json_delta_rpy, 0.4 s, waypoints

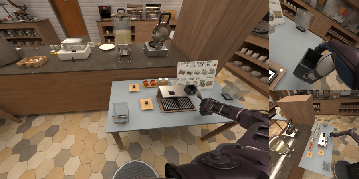R 349 -653 118, 20 -23 -95, -19 -96 19, 60, tips 13 3 105, 19 77 106, 5 76 105, -8 33 49, -17 33 45. Base. Head -14 46. Camera 128 -24 712, 68 -17 -72, -25 -97 0

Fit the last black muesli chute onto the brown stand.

{"arm": {"position": {"x": -0.2, "y": 6.1, "z": 6.1}, "rotation": {"roll": 0.1, "pitch": 0.0, "yaw": 1.0}, "grip": 0.57, "thumb": {"thumb_x": 3.9, "thumb_y": 48.8, "thumb_z": -14.2}, "index": {"index_x": -1.4, "index_y": -24.7, "index_z": -1.9}, "middle": {"middle_x": -0.4, "middle_y": -24.6, "middle_z": -5.1}, "ring": {"ring_x": -0.7, "ring_y": 1.8, "ring_z": -2.3}, "little": {"little_x": -0.5, "little_y": 2.0, "little_z": -1.7}}, "base": {"forward": -0.1, "left": 0.1, "turn_left": 0.0}, "head": {"pan": 0.1, "tilt": 0.0}}
